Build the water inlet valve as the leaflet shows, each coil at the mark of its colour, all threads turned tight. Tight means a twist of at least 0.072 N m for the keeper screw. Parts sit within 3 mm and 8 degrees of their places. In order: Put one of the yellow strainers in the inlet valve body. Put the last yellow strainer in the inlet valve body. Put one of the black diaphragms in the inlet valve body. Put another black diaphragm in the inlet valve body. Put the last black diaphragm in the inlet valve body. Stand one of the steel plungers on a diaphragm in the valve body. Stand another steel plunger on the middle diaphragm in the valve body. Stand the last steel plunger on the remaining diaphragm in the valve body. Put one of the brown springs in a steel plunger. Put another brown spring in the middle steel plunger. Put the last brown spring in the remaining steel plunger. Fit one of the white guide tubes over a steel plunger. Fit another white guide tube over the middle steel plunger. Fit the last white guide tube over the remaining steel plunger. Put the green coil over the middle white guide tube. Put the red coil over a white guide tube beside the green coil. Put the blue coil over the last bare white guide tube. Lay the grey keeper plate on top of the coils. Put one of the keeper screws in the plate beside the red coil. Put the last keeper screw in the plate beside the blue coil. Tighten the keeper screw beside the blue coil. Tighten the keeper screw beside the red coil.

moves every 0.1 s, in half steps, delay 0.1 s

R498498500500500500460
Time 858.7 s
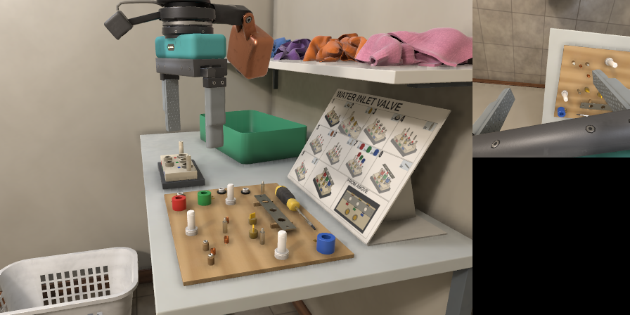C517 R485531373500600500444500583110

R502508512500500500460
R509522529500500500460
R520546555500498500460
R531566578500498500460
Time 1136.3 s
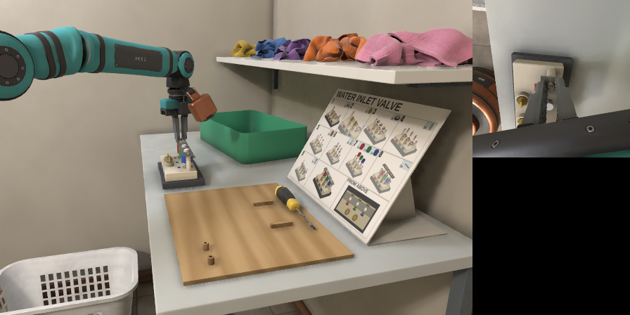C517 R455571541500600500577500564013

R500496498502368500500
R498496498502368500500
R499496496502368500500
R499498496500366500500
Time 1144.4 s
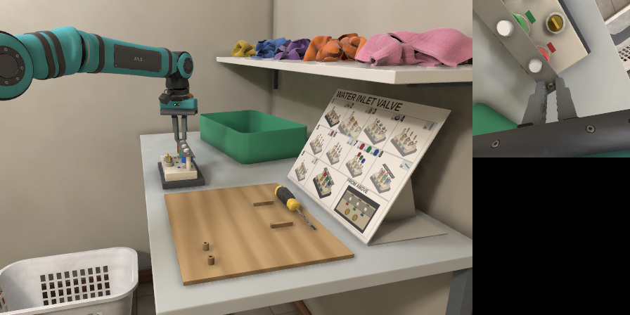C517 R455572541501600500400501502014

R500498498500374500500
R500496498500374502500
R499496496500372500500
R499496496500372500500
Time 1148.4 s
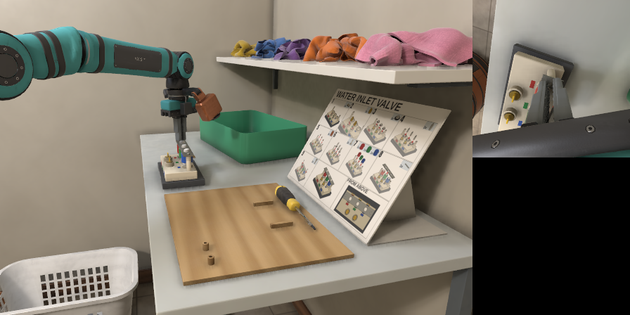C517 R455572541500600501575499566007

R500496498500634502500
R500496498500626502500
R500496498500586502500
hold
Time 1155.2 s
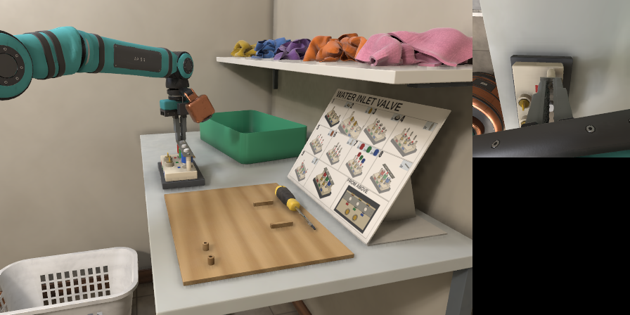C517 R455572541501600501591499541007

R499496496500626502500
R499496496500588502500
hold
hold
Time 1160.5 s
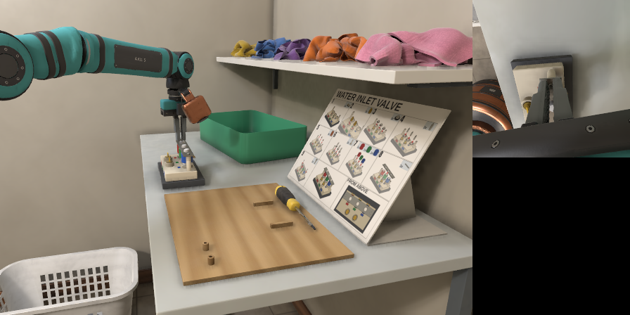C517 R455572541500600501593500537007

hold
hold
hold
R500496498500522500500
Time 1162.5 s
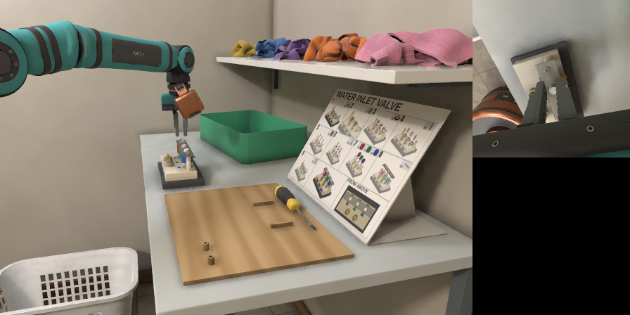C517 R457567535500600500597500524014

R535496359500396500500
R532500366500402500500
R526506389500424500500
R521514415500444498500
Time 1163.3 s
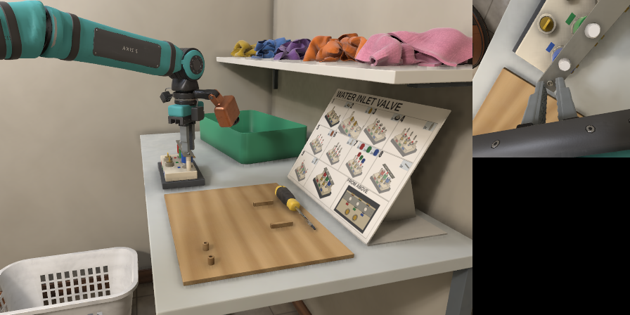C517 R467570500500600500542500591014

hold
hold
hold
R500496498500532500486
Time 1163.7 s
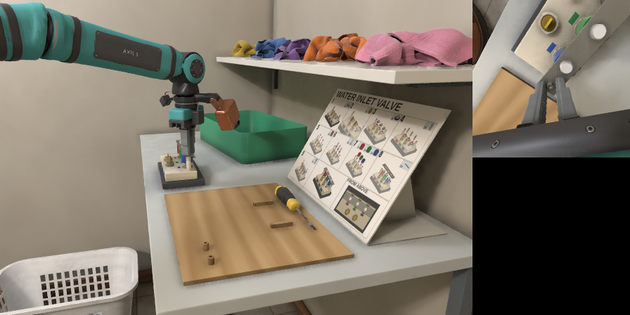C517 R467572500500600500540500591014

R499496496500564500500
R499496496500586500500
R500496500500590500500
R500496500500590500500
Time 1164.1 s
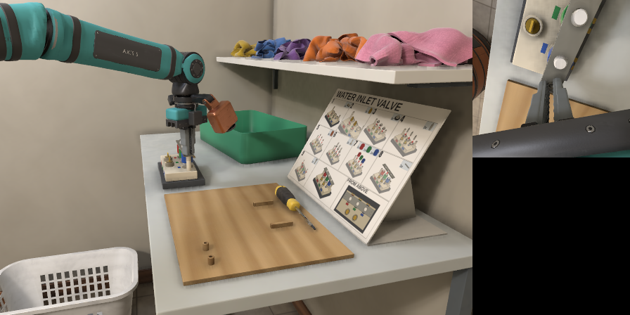C517 R467572500500600500571500570008

R500496500500588500500
R500496500500578500500
R500496500500564500500
R502496498500548500500
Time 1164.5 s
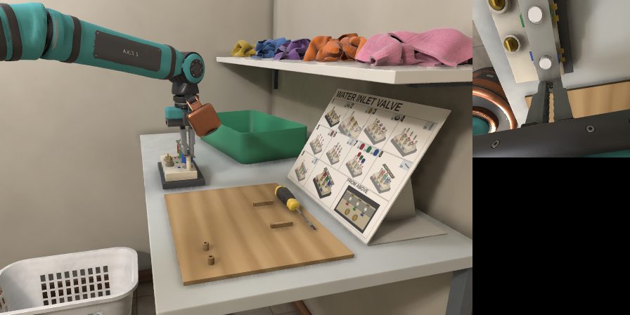C517 R467572500500600500597500525007

R502496498502538500500
R502496498502524500500
hold
hold
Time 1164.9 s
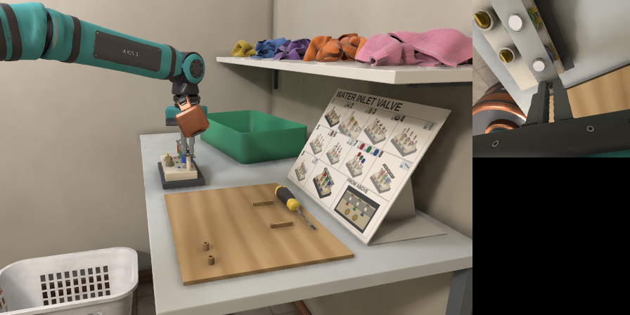C517 R467572500499600500600500504008

R502496498500500498500
hold
hold
R502496498500516500500
R502496498500528500500
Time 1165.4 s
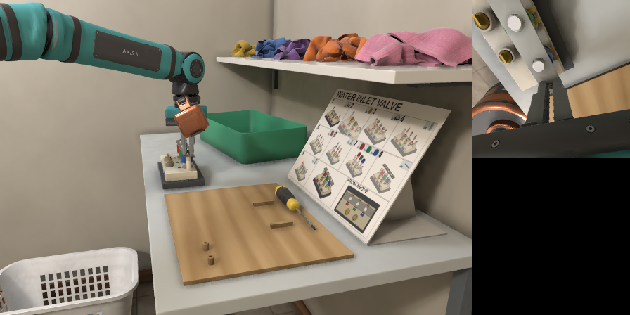C517 R467572500500600500600500504007

R502496498500526500500
hold
hold
hold
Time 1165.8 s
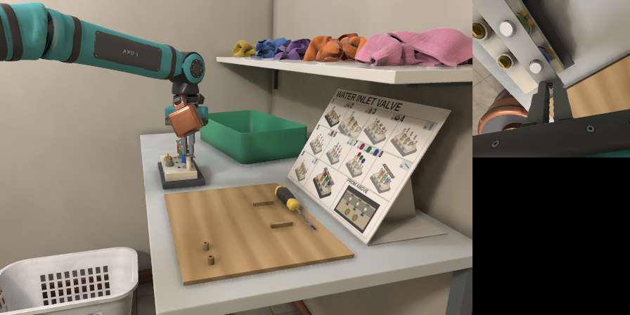C517 R467572500499600500600501491007

R500498498
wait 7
R500498498500500500540
R500498498500500500540
R500496498500500500540
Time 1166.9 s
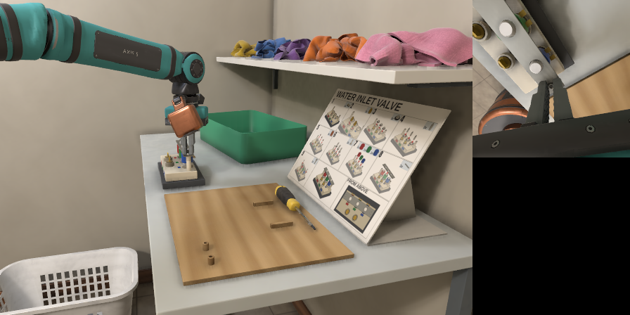C517 R467572500500600500600500490017

R499496496500500500540
R499496496500500500540
R500498498500500500538
hold
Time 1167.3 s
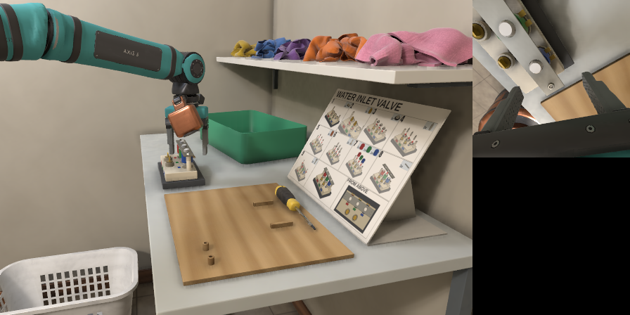C517 R467572500499600499600500490091

hold
hold
R499492496
R499488496502500500500
R492474501502486500500
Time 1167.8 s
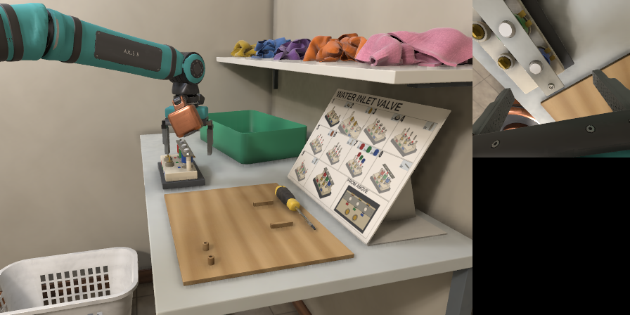C517 R467572500499600499600500490110

R481456506502460500500
R468446512500438498500
R460448514500426498500
R458458516500422500500
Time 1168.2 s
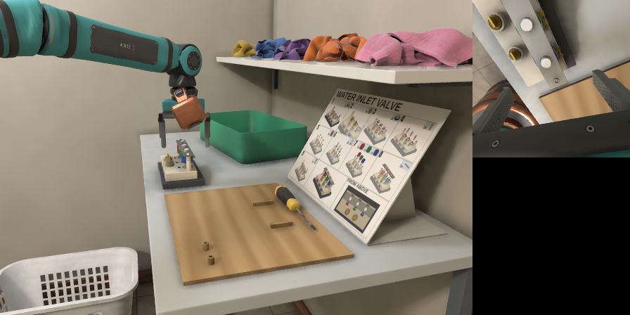C517 R464566501500600500599500510110

R460464514500420500500
R460468514500420500500
R460470514500420500500
R462472513500420500500
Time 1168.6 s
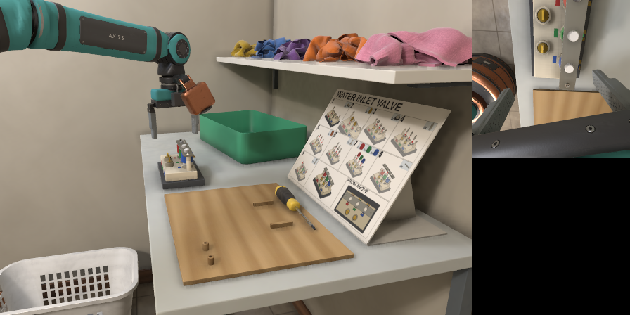C517 R457559504500600500582500557110

R462472515500420500500
R460470514502420500500
R458470514502422502500
R456470514500422502500
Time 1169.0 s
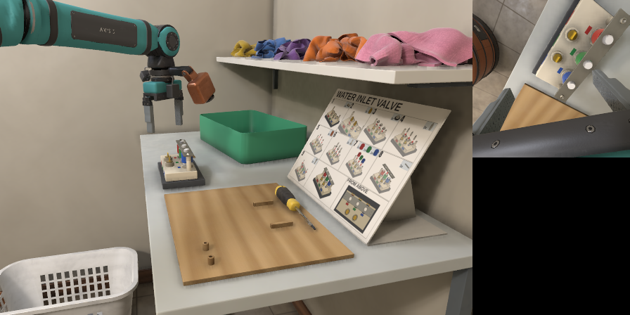C517 R450555507501600500544500590110

R454470517500422500500
R449472520500424500500
R443472523502430500500
R451484519500450500500
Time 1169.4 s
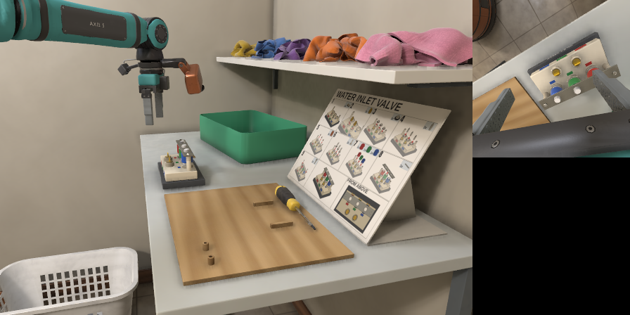C517 R441550510500600500497500600110

R464500513500472500500
R481510506
hold
hold
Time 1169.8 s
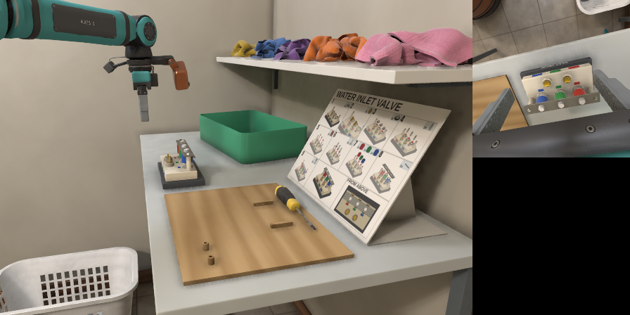C517 R434549513501600499473501596110

hold
hold
hold
hold
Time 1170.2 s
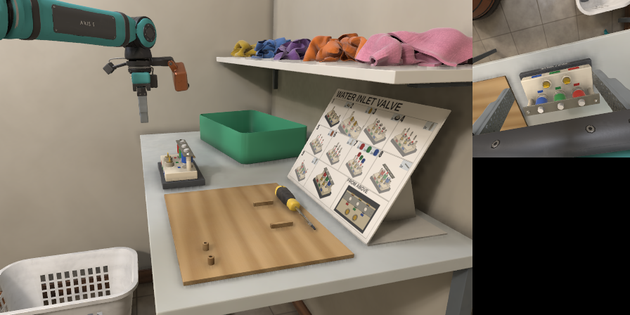C517 R434549513500600500474500596110

hold
hold
hold
hold
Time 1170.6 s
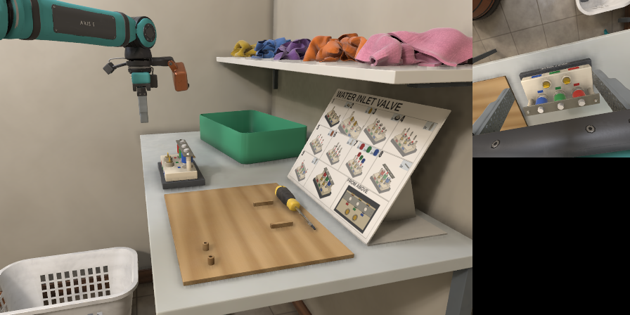C517 R434549513500600500474500596110

R499498496
done
